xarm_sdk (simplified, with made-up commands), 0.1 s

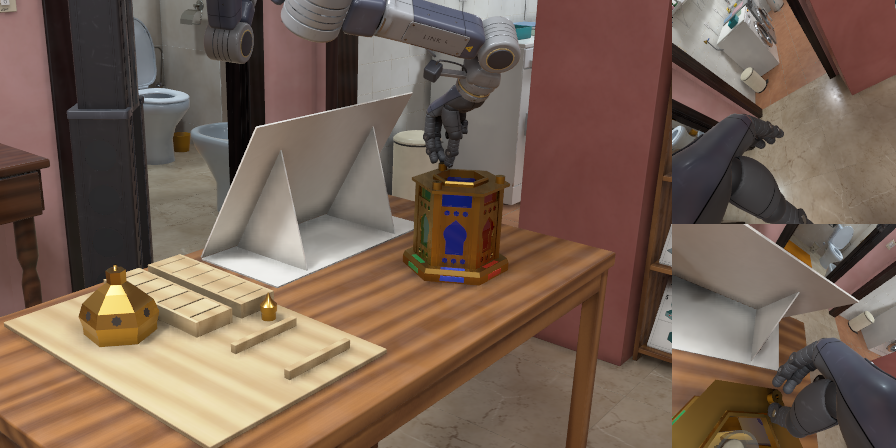R 513 -198 183, 1 0 -100, -42 91 -1, 18, tips 15 31 125, 24 63 126, 6 63 126, -10 40 66, -21 39 59. L 244 548 355, 0 0 -100, -50 -86 0, 96, tips 15 12 123, 21 -106 124, 4 -106 125, -13 -107 122, -28 -104 102. Base. Camera 283 -1621 553, 3 94 -33, 100 -3 1
right.set_servo_cartesian([513.3, -197.5, 183.2, -179.7, 0.3, -154.9])
right.set_gripper_position(155)
right.move_thumb(14.8, 30.6, 124.5)
right.move_index(23.5, 62.9, 125.8)
right.move_middle(5.6, 63.3, 125.9)
right.move_ring(-10.0, 40.2, 65.8)
right.move_little(-21.3, 39.1, 59.4)
left.set_servo_cartesian([244.3, 547.9, 354.9, 179.9, 0.1, -30.2])
left.set_gripper_position(850)
left.move_thumb(15.1, 12.0, 123.1)
left.move_index(21.1, -105.7, 124.2)
left.move_middle(4.0, -106.2, 125.3)
left.move_ring(-12.5, -106.9, 121.5)
left.move_little(-28.1, -104.4, 102.2)
base.move(0.0, 0.0, 0.0)

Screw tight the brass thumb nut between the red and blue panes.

right.set_servo_cartesian([513.9, -197.2, 182.4, -179.8, 0.2, -125.4])
right.set_gripper_position(160)
right.move_thumb(14.8, 30.0, 124.7)
right.move_index(23.5, 62.8, 125.8)
right.move_middle(5.6, 63.4, 125.8)
right.move_ring(-10.0, 39.9, 65.9)
right.move_little(-20.8, 38.9, 59.5)
left.set_servo_cartesian([244.0, 548.2, 354.8, 179.9, 0.1, -30.2])
